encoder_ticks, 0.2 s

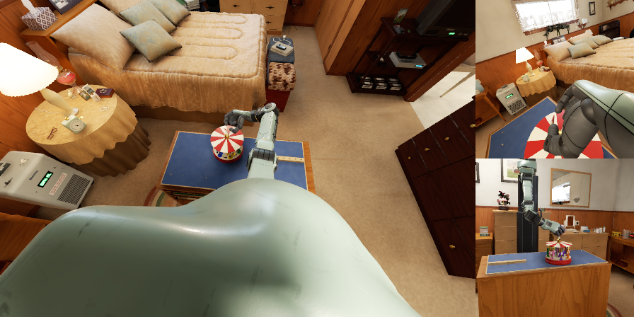R joints -8 40 44 60 -90 -31, 604 293 1000, -64 45 -62, 59 81 -1, 14, tips 22 33 128, 23 80 130, 8 52 89, -13 49 79. Torso joints 762. Base. Head 21 62. Camera 69 24 1726, 45 17 -88, 37 -93 0
1962,2508,2544,2726,1026,1696,14,22,33,128,23,80,130,8,52,89,-13,49,79,762,0,0,2048,2292,2753

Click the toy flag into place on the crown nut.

1960,2444,2706,2702,1029,1785,28,22,23,129,22,90,130,8,52,89,-13,49,80,762,0,0,2048,2291,2753
